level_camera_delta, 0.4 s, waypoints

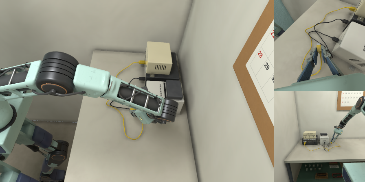R 51 788 559, -31 79 53, 73 -16 67, 17. Base. Camera 1720, 6 76 65, 100 -7 0

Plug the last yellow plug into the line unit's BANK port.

R493472514507463462484 B500500500
